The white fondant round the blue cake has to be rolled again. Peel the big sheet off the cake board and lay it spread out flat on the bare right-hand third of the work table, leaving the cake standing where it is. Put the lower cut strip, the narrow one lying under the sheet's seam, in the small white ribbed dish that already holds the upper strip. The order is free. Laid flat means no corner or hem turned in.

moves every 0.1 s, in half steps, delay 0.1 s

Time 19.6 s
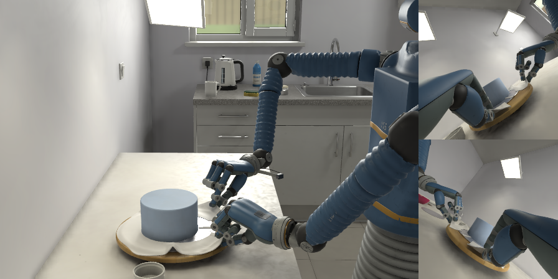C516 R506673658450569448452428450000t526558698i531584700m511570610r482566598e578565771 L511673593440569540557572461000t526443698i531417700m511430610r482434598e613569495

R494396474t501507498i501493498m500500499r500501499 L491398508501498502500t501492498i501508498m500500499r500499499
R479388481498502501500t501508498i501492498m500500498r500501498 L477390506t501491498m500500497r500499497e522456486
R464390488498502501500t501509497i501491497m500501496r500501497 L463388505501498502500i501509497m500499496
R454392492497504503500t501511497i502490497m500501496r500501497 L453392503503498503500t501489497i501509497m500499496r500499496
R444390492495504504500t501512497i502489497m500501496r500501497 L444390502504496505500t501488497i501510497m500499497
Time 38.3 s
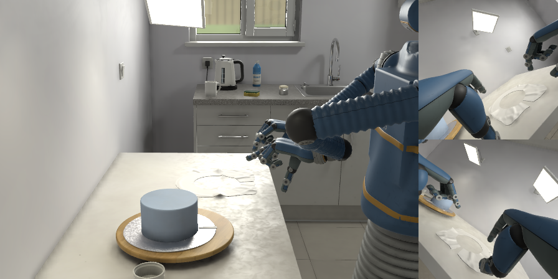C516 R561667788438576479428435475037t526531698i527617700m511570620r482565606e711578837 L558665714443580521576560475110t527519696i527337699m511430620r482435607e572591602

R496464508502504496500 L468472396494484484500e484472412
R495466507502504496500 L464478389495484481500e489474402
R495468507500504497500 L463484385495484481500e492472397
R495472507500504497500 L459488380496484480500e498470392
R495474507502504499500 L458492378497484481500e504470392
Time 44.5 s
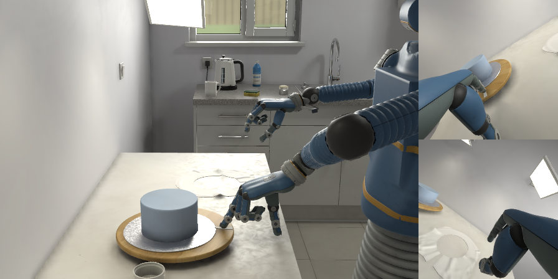C516 R554648797447584490418446484037t526531698i527617700m511570620r482565606e722598829 L537683626483599499598517506110t526517696i527334698m511430620r482435607e585579526

L526502499
L513496500
L504486499i500496498
L502476499
L502468499
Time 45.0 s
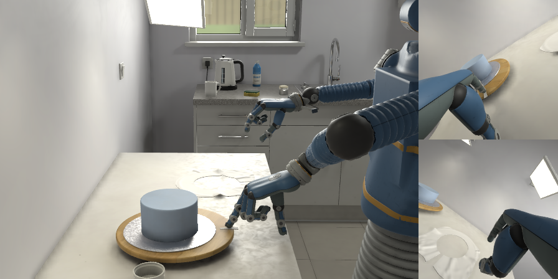C516 R554648797447584490418446484037t526531698i527617700m511570620r482565606e722598829 L540682626483599499598517506109t526517696i527336698m511430620r482435607e585578526

L502466499i500496499
L502476499i500496499
Li500497499
L502496496
hold
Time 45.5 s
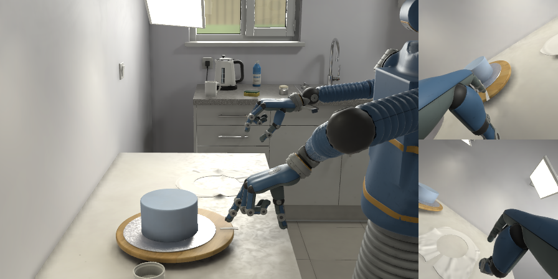C516 R554648797447584490418446484037t526531698i527617700m511570620r482565606e722598829 L540678626484599499599516505110t526517696i527334698m511430620r482435607e585575526

hold
hold
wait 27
L496496498499500514500t500495502i500502501
L490496498498500528500t500487502i500510502e495532512
L487498497497500539500t500485502i500512502
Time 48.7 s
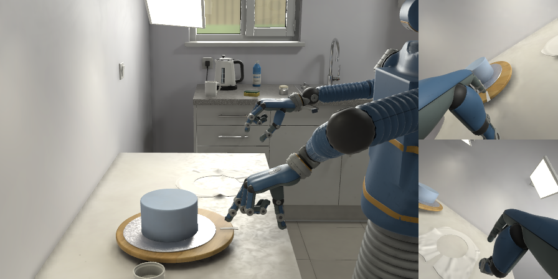C516 R554648797447584490418446484037t526531698i527617700m511570620r482565606e722598829 L539677626477597498597523505103t527513697i527338699m511430620r482435607e585577526

L487500497499500543500i500512501
L487502500499500543500i500511500
L486508499498500541500i500510500
L486516499496500542500t500510498i500510499e492564540
L485526497496500542500t499514497i499510499
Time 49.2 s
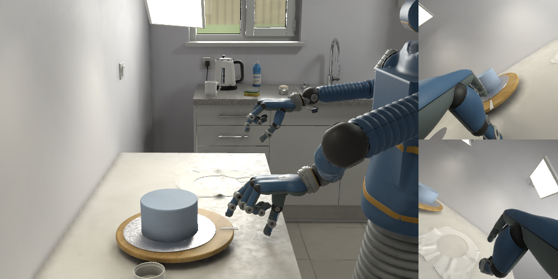C516 R554647797447584490418446484037t526531698i527617700m511570620r482565606e722598829 L533678626448585497585552504083t527502699i527358700m511430620r482435607e584588532

L483532499498500541500i500510500
L478544495498500538500t502507499i500513500
L465554490497498534500i500513500
L449558486496498529500i499512500
L497502497500500500500t508488501i500482500
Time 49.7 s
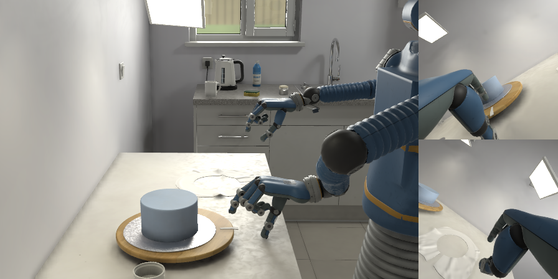C516 R554647797446584490418445484037t526531698i527617700m511570620r482565606e721598829 L531676628438578499578562504083t519512697i526376700m511430620r482435607e583591535

R497498497 Lt508488500
L507496496t508488498
Lt501493498
L506496500t500497500
R507494499 Lt499494501i500505500
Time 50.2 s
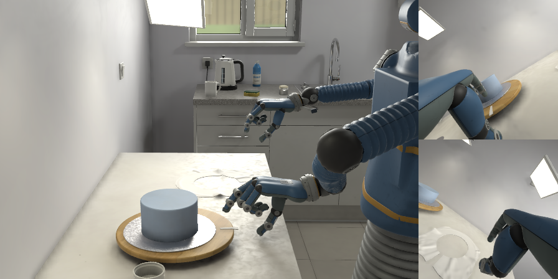C516 R554647797447584490418446484037t526531698i527617700m511570620r482565606e722598829 L531676627438579499579561504078t527496697i527355700m511430620r482435607e583591535

Lt499492501
Lt500493500i500505500
Lt500494500i500505500
L502498499t500495500i500505500
Lt499495500i499505500
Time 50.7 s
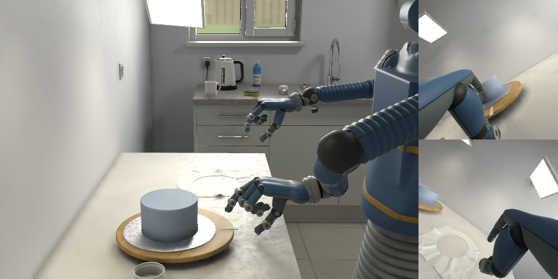C516 R554648797447584490418446484037t526531698i527617700m511570620r482565606e722598829 L531676627437578499578563504065t527487698i527363700m511430620r482435607e583592536

Lt500495500i500505500
Lt500496500i500505500
Lt500495500i500505500
Li500505500
Lt500496500i500505500
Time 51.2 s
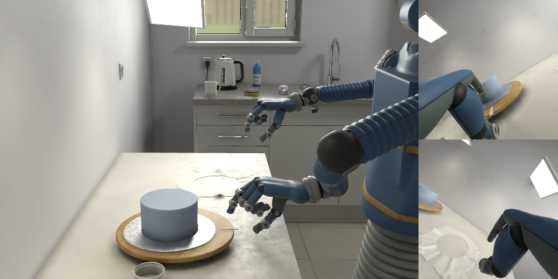C516 R554648797447584490418446484037t526531698i527617700m511570620r482565606e722598829 L532676627437578499578563504054t527480698i526371700m511430620r482435607e583592536

R503496497 Lt500496500i500505500
Lt500496500i500505500
Lt500496500i500505500
Lt500496500i500505500
Lt500496500i500505500
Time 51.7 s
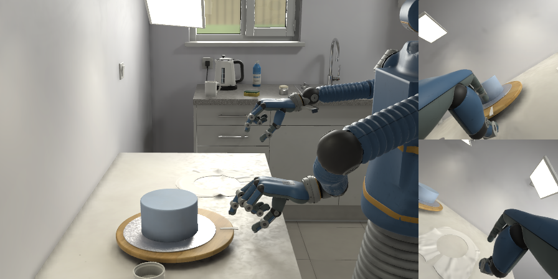C516 R554648797447584490418446484037t526531698i527617700m511570620r482565606e722598829 L532676627437578499578563504045t527474698i527378700m511430620r482435607e583592536

Lt500496500i500505500
Lt500495500i500505500
Lt500495500i500505500
Lt500494500i500505500
Lt500494500i501505500
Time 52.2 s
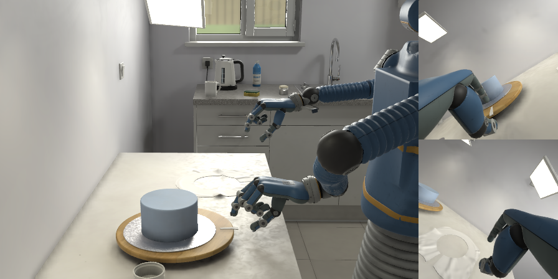C516 R554647797447584490418446484037t526531698i527617700m511570620r482565606e722598829 L532676627437578499578563504034t527467698i527385700m511430620r482435607e583592536

Lt500494500i501505500
Lt499494500i500505500
Lt500495500i500505500
Lt500496500i500505500
Lt500497500i500505500
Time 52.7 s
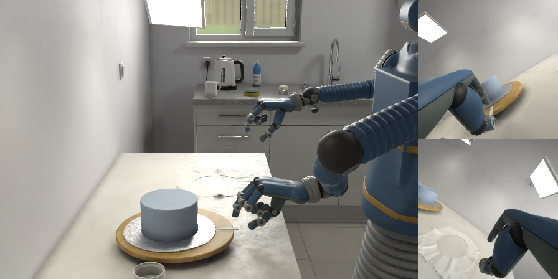C516 R554648797447584490418446484037t526531698i527617700m511570620r482565606e722598829 L532676627437578499578563504022t526459698i528392700m511430620r482435607e583592536

Lt500497500i500505500
Lt500497500i500505500
Lt500496500i501505500
Lt500496500i501505500
Lt500496500i501505500
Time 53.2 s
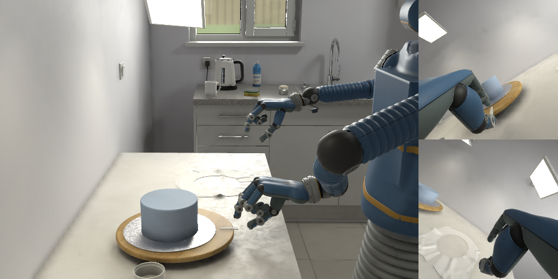C516 R554648797447584490418446484037t526531698i527617700m511570620r482565606e722598829 L532676627437578499578563504014t527454698i529400700m511430620r482435607e583592536

Lt500496500i500505500
Lt500496500i500505500
Lt499496500i500505500
Lt500496500i501505500
Lt500496500i501505500
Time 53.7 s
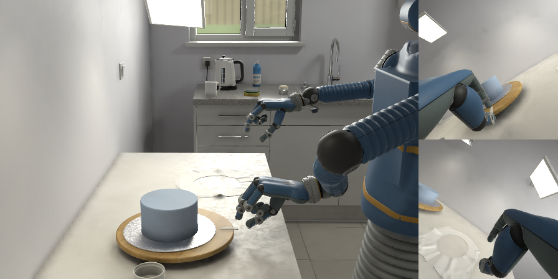C516 R554648797447584490418446484037t526531698i527617700m511570620r482565606e722598829 L532676627437578499578563504004t526448698i529407700m511430620r482435607e583592536

Lt500496500i501505500
Lt500496500i501505500
Lt500496500i501505500
Lt500496500i500504500
Lt500496500
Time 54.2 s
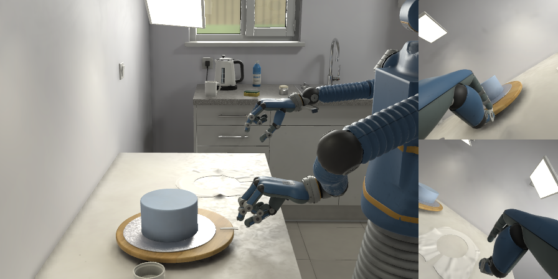C516 R554648797447584490418446484037t526531698i527617700m511570620r482565606e722598829 L532676627437578499578563504000t527443698i531414700m511430620r482435607e583592536

Lt500496500
Lt500496500
Lt499495500
Lt499495500
Lt500498499i501503499r500500499
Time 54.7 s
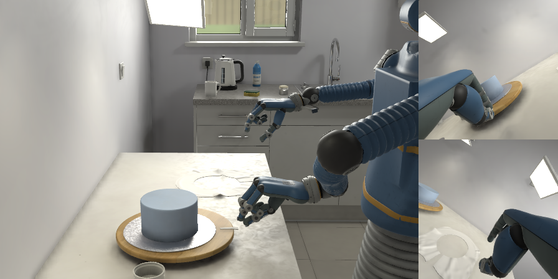C516 R554648797447584490418446484037t526531698i527617700m511570620r482565606e722598829 L532676627437578499578563504000t526437698i530414701m511430620r482435607e583592536

Lt501497499i501505499m500500496r500500496
Lm500501495r500500495
L503498497t500497499i500504499
L506504495500500503500t500502500i500498500m500501499r500500499
L510512494499498508500t500511500i498486501m500500503r500500503e504526507
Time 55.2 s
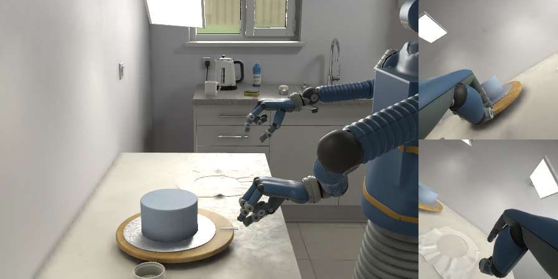C516 R554648797447584490418446484037t526531698i527617700m511570620r482565606e722598829 L532677627437578499578563504000t526439698i531417700m511431615r482435602e583592536

L512518493499498511500t500515500i498486500m500499505r500500504
L513518494499498514500t500514500i497479501r500500504
L510518494497498513500t500509500i499487499
L510520494499498511500i499491499
L502518493499498508500
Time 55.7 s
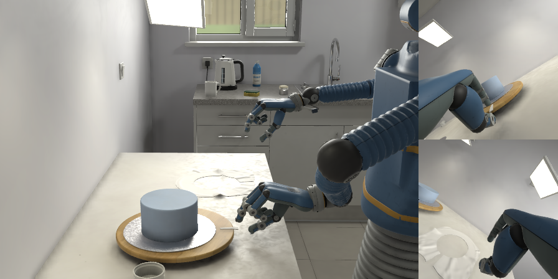C516 R554648797447584490418446484037t526531698i527617700m511570620r482565606e722598829 L534681626430572497572570504017t526455698i528396700m511430620r482435606e583599539

L495512494500500506500
L485506494498500504500
L482504497
L480502498
L480500498
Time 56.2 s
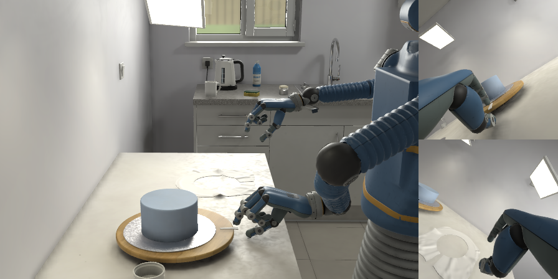C516 R554648797447584490418446484037t526531698i527617700m511570620r482565606e722598829 L530683625428569496569572504018t527455698i528395700m511430620r482435606e583601541

L482498497
L482498497
L481496495
L479496497
L479494497e500498497
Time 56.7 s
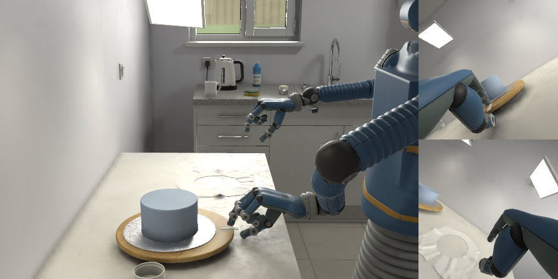C516 R554647797447584490418446484037t526531698i527617700m511570620r482565606e722598829 L526683625428569496569572504018t527455698i528395700m511430620r482435606e583599541

L482494497
L485490497
L490484498
L494478500
L500476497
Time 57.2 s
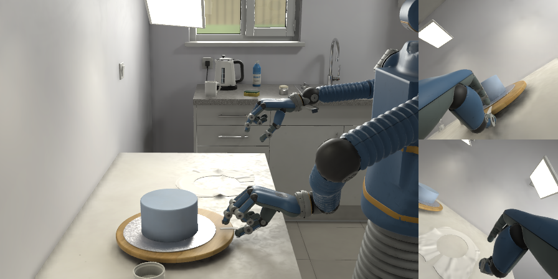C516 R554647797447584490418446484037t526531698i527617700m511570620r482565606e722598829 L522681625428570496569572504018t527455698i528395700m511430620r482435606e583597539

L502474499
L502476499
hold
L502492499
hold
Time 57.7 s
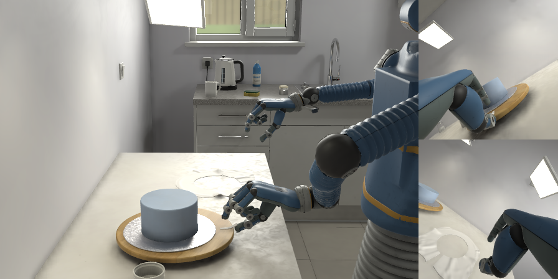C516 R554648797447584490418446484037t526531698i527617700m511570620r482565606e722598829 L522678625428570496569572504018t527455698i528395700m511430620r482435606e582595538

hold
Lt500493500i500504500
hold
Lt500493500
Lt500495499i501504500
Lt500495500i501504501
hold
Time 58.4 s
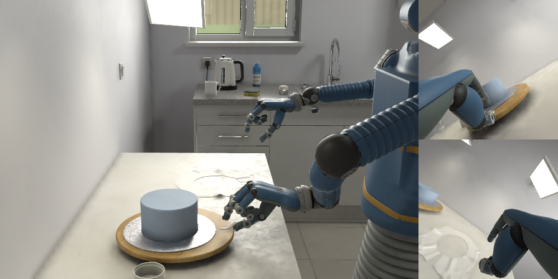C516 R554648797447584490418446484037t526531698i527617700m511570620r482565606e722598829 L522678625428569496569572504007t527447698i529399700m511430620r482435606e582595539

Lt499497500i500505500
Lt499495500i500507500
Lt500495500i501507500
Li501506500
Lt500501500i501507500
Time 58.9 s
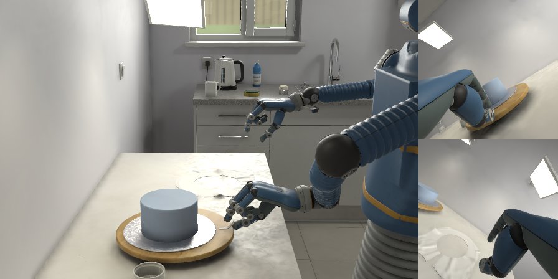C516 R554648797447584490418446484037t526531698i527617700m511570620r482565606e722598829 L522678625428570496569572504000t526442699i530408701m511430620r482435606e582595538

Li500507499
Li500507499
Li501506499
hold
Lt501495499m500500499r500500499
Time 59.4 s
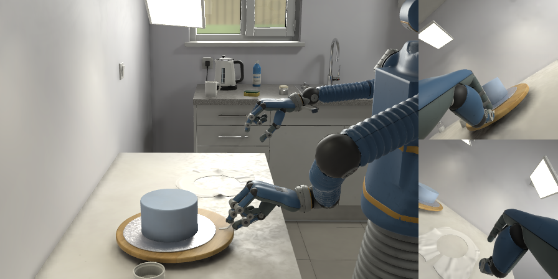C516 R554648797447584490418446484037t526531698i527617700m511570620r482565606e722598829 L522677625428569496569572504000t526444698i531417700m511430620r482435606e582595538

Lt501490498i501505498m500500496r500500496
Lt501488497i501507497m500501495r500500495
L505482496m500501495r500500495
L508456494t501492498i501506498m500500495r500500495
L508428478502500499500m500500495r500500495
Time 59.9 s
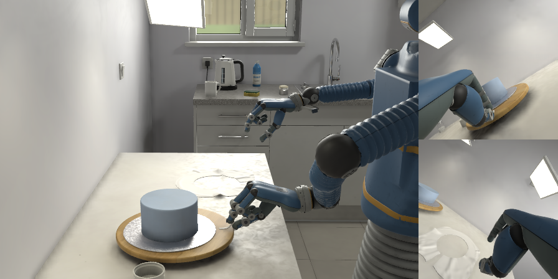C516 R554648797447584490418446484037t526531698i527617700m511570620r482565606e722598829 L522677625428569496569572504000t526441698i530415700m511430614r482435601e582593538

L507414455500498494500i501507498m500500495r500499496e517438439
L500420425502496490500t501492498i501508498m500500495r500499497
R503496497 L490436398501494486500t501491497i501509497m500500495r500499497
L479458382503492485500t501490497i501510497m500500496r500499496
L473472374501492483500t501489497m500499496e569430398
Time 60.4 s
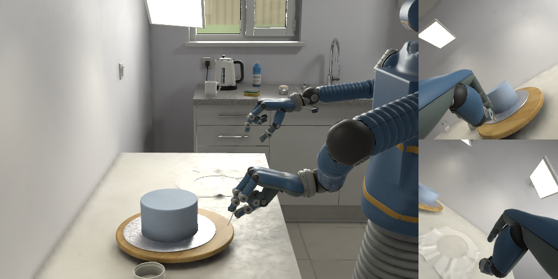C516 R554647797446584490418445484037t526531698i527617700m511570620r482565606e722598829 L523661611433574495574567506000t526441698i531416700m511430606r482434595e590577519

L464484376503492482500i502509497m500499497r500498497e573442407
L454488380503490482500m500498497r500498498e573450416
L437490388503490482500r500498498
L422492398503490482500
L409494410503490485500m500500499
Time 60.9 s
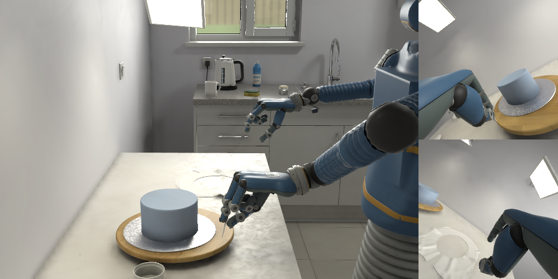C516 R554648797447584490418446484037t526531698i527617700m511570620r482565606e722598829 L513660585445583493582555512000t526441698i531416700m511428602r482431591e605565502

L398498419503488485500
L393500428503488487500e486482514
L386500436503490487500e475484523
L384502443502490490500e464490535
Re493496504 L380498447502490490500e454488541
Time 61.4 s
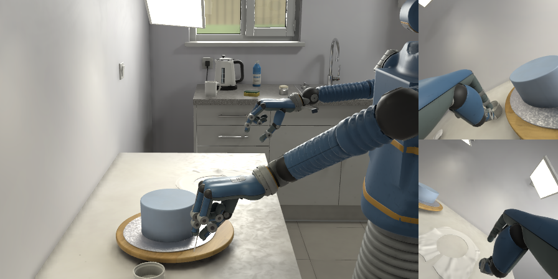C516 R554648797447584490417446484037t526531698i527617700m511570620r482565606e722598829 L490662568458590491588543519000t526441698i531416700m511428601r482431590e603559503

L385502450502490490500
L388502453501490492500
L399502457500492494500
L415502464500492497500
L441500474500494500500e467516538
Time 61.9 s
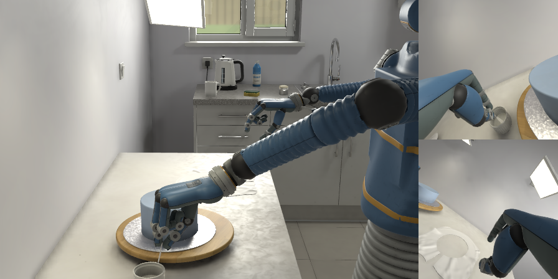C516 R554648797447584490418446484037t526531698i527617700m511570620r482565606e723598829 L465663558468594491590534526000t526441698i531416700m511428601r482431590e593556514

hold
L493498495
hold
hold
hold
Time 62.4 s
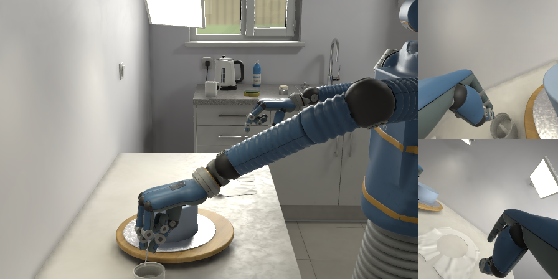C516 R554648797447584490418446484037t526531698i527617700m511570620r482565606e723597829 L459663555468594490590534528000t526441698i531416700m511428601r482431590e592557516

L502498499500500500500
hold
hold
L500516500
L497536500
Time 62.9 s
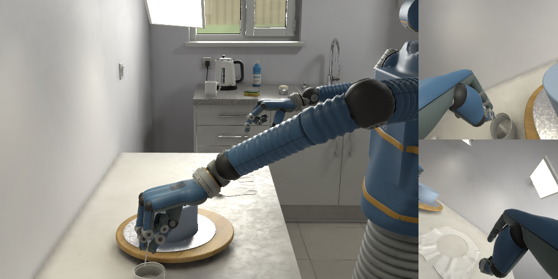C516 R554648797447584490418446484037t526531698i527617700m511570620r482565606e723597829 L459663556468594490590534528000t526441698i531416700m511428601r482431590e592558516

L496556501
L494558500
L500552500
L503542500
L504526499
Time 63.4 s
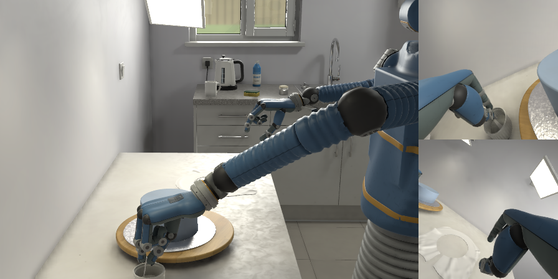C516 R554648797447584490418446484037t526531698i527617700m511570620r482565606e723597829 L458675556468594490590533528000t526441698i531416700m511428601r482431590e589564520

hold
hold
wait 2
L503498497
Lt501494498i500504498m500501504r500501503
Lt500501499i499494500m500501509r500502508
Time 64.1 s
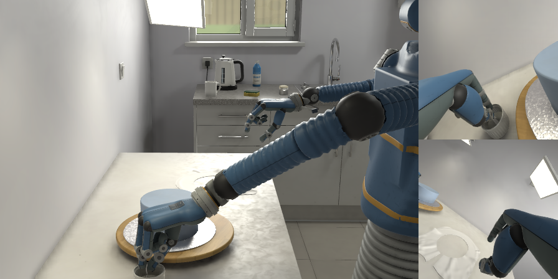C516 R554648797447584490418446484037t526531698i527617700m511570620r482565606e723597829 L458677556468594490590534528000t526441698i531416700m511428602r482431591e588565520

Lt500506500i497485501m500503514r500504515
Lt500507500i498488500m500502513
Lm499500509r500501508
Li500498499m500500504r500500503
Lm500499502
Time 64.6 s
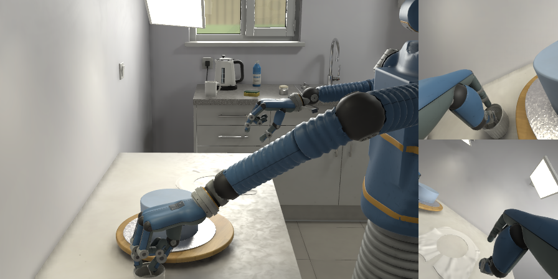C516 R554648797447584490418446484037t526531698i527617700m511570620r482565606e723597829 L458677556468594490590534528005t526447698i529403700m511430619r482435606e588565520

hold
hold
hold
L502468499e500496497
L504438499
L518404500
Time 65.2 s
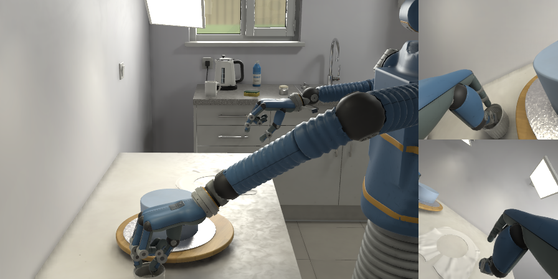C516 R554648797447584490418446484037t526531698i527617700m511570620r482565606e723597829 L458676556467594490590534528005t526447698i529402700m511430620r482435607e590564519

L538394499
L562398500
L578408497e548446452
L590420498500500497500e553456451
L592428498e554462452
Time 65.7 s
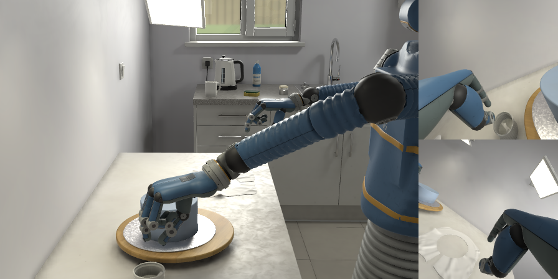C516 R554648797447584490418446484037t526531698i527617700m511570620r482565606e723597829 L469654556466593490589536528005t526447698i529402700m511430620r482435607e600551508

L584438500e548468460
L568450500
L541470499
hold
hold
